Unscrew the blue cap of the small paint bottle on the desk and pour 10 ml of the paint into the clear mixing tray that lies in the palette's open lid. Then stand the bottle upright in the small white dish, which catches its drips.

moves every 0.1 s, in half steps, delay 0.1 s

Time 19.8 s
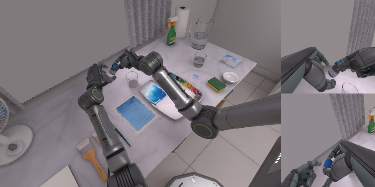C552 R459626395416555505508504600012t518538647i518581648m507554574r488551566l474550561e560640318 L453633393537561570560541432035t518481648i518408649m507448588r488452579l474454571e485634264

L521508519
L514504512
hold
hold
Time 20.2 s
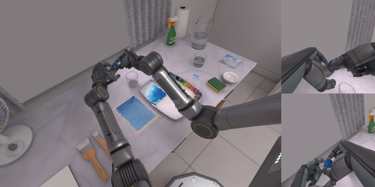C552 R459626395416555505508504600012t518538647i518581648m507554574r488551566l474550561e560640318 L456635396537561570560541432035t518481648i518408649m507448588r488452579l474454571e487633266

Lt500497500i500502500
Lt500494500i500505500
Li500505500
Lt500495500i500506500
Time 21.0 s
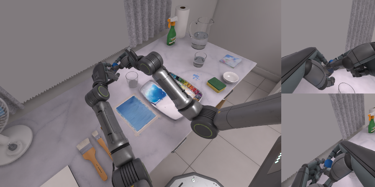C552 R459626395416555505508504600012t518538647i518581648m507554574r488551566l474550561e560640318 L456635396537561570560541432022t518472648i519417650m507448588r488452579l474454570e487633266

Lt500496500i500506500
Lt500496500i500506500
Lt499499500i499501499
Lt501481495i502520493m500500498r500500498l501500499
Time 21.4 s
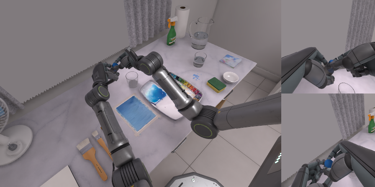C552 R459626395416555505508504600012t518538647i518581648m507554574r488551566l474550561e560640318 L456635396537561570560541432016t518469648i518422650m507448588r488452579l474454571e487633266

Lt503462486i506538483m500500496r500500496l501499497
Lt506450475i510549472
Li510547473m500500496r500500496l501499497
Lt507456477i509546473m500500496r500500497l501499497
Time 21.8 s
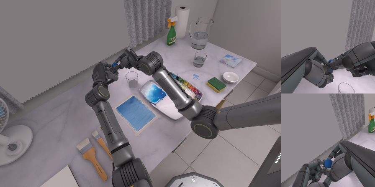C552 R459626395416554504508504600012t519537647i518581648m507554574r488551566l474550561e560640318 L456635397538561570560541432007t518462646i520426648m507448584r488452575l475453568e487633266

R502500502 Lt507457478i509546474m500500497r500500497
L501496496t507458479m500500497r500500497l500500497
L502496498m500500497r500499497l500500497
L502498500
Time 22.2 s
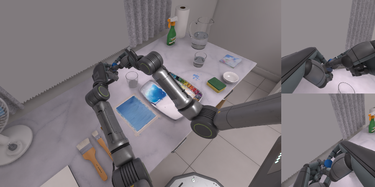C552 R459626395416554504507504600012t520537647i518581648m507554574r488551566l474550561e560640318 L456635397538561570560541432005t518460646i519426648m507447579r488452572l475452564e487633266

L504498501m500500497r500499497l500499498
L505498503m500499497r500499497l500499498
L507498505
L507498505
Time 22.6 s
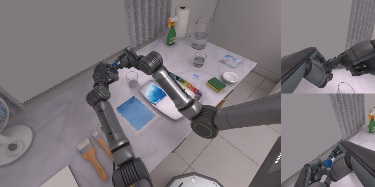C552 R459626395416555504508504600012t520537647i518581648m507554574r488551566l474550561e560640318 L457636398538561570560541432004t518459645i519427647m508446575r488451568l474451561e487633267

L507498505t506461480r499498499l500499499
L507498503
hold
hold
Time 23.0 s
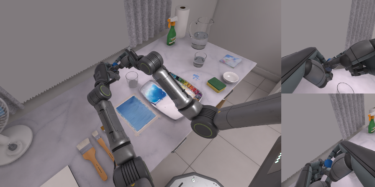C552 R459626395416555505508503600012t519538647i518581648m507554574r488551566l474550561e560640318 L458636398538561570560541432003t519458645i519429647m508445574r488449567l474450560e488633267

hold
Rt502533486i507458482
Rt500512497i502485497
Rt501500500i499500500
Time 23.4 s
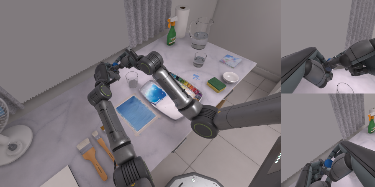C552 R459626395416555505508503600012t518537647i519581649m507554574r488551566l474550561e560640318 L458636399538561570560541432003t519458645i519429647m508445573r488449567l474450560e488633267

Rt501500500i499501500
Ri500501499
Rt500500499i500500499
Rt500498499i500502500
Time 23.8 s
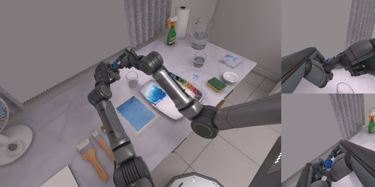C552 R459626395416555505508503600016t519535647i518584649m507554574r488551566l474550561e560640318 L458636399538561570560541432003t519458645i519430647m508445573r488449567l474450560e488633267

Rt500491500i500507501m500499504r500498503l501498502
Rt500487501i500508501m500498508r500499504l501497504
Rt499491501m500499510r500498508l501498507
Ri500501500m500499508l500499506
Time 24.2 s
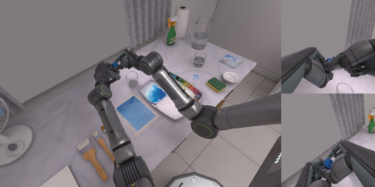C552 R459626395416555505508504600028t519526647i518591649m507552580r488550570l474547563e560640318 L458636399537561570560541432003t520458645i519430647m508445573r488449567l474450560e488633267

Ri500498500m500500506r500500504l500500503
Ri500497500r500500502l500500502
Ri500497500m500500502r500500502l501500502
Ri500497500r500500502
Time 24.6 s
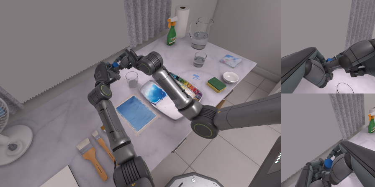C552 R459626395416555505508504600029t518524647i518589649m507551588r488549576l474547569e560640318 L458636399537561570560541432003t520458645i519430647m508445573r488449567l474450560e488633267

Rm500500501r500500502l501500502
Rr500499502
Rt500500501
hold
R499496496
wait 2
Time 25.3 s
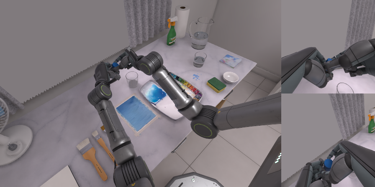C552 R459626395416555505508504600028t518523648i518588649m507551588r488548578l475547571e560640318 L458636399537561570560541432003t520458645i519430647m508445573r488449567l474450560e488633267

hold
R502498498
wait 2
R510498501
R516498502t500503500i500498500
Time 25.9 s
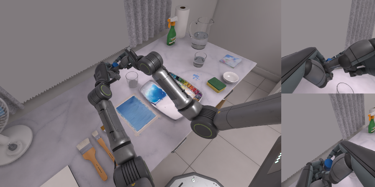C552 R459626395416555505508504600028t518523648i518588649m507551588r488548578l475547571e560640318 L458636399537561570560541432003t520458645i519430647m508445573r488449567l474450560e488633267

R516498502t500506500i500495500
Rt500506500i500495500
Rt500506500i500495500
R502498498t500505500i500494500
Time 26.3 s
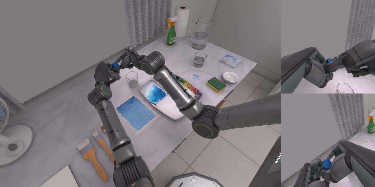C552 R461626395416555505508503600021t518529648i518584649m507551588r488548578l475547571e561641319 L458636399537561570560541432003t520458645i519430647m508445573r488449567l474450560e488633267

Rt500505500i500499500
Rt500505500
Rt501519494i502480494m500500498r500500499l500500499
Rt504537485i506461485m500500496r500500496l500500497
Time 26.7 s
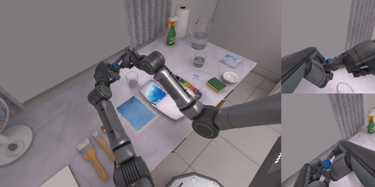C552 R461626395416555505508504600017t518533649i518584650m507551588r488548578l475547571e561641319 L458636399537561570560541432003t520458645i519430647m508445573r488449567l474450560e488633267

Rt506550474i509448473
Ri510450474m500500496r500500496l501501497
Ri510449474m500500496r500500497l501501497
Rt505546476m500500496r500500497l501501497
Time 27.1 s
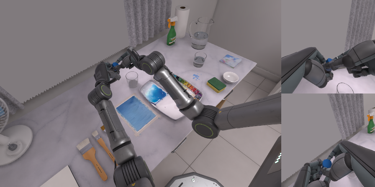C552 R461626395416555505508504600013t519537647i518583649m508552583r488548574l475547567e561641319 L458636399537561570560541432003t520458645i519429647m508445573r488449567l474450560e488633267

Ri510446473m500500496r500500497l500500497
Rt504544477m500500496r500501497l500500497
Lt502461480
Rm500501497r500501497l500501497
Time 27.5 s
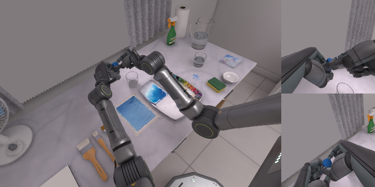C552 R461626395416555504508504600012t519538647i518584649m508552578r489549570l475548564e561641319 L458636399537561570560541432003t520458645i519429647m508445573r488449567l474450560e488633267

R502498500504494499500 L499496496500502500500
R502496500512484498500 L499496496498506500500
R502498500518474499500t504544478m500501498r499501498l500501499 L499496496496510501500
R502498500522468499500 L499496496494514501500
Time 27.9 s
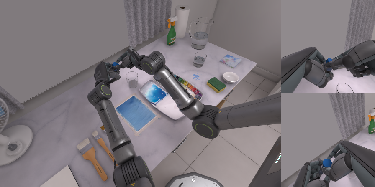C552 R461626395417555502504501600013t520538647i517584649m508553576r489549568l474549561e563641320 L458636399538561569560541431003t520458645i519429647m508445573r488449567l474450560e487632268

R502498502518472499500 L501496496494512501500
R502496500t501544478r500502499 L502496498
R502496500506490499500
hold
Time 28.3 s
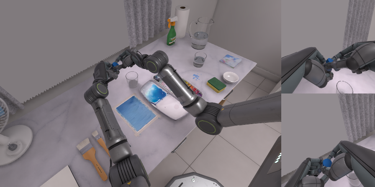C552 R461626395417555496491492599013t523538647i517584649m508553574r488551566l474550560e567642323 L458636399541563565556539427003t520458645i519430647m508446573r488449567l474450560e484631268

Rt498544477 L499498496498502500500
hold
hold
R502496498508488501500 L502498498498506500500
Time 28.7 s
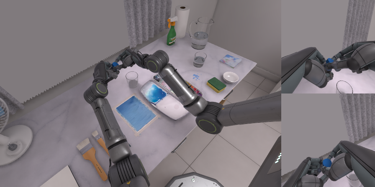C552 R461626395417556496489492599013t523538647i517584649m508553574r488551566l474550560e567642324 L458636398541564565556539426003t520458645i519430647m508445573r488449567l474450560e484631268

R502496498514476500500t497544478 L502498498496510501500
R500496500520468499500 L502498498492514501500
R500496502520466499500 L502498498492514501500
R500496502516474500500 L502496498494512501500t500460480i509540477
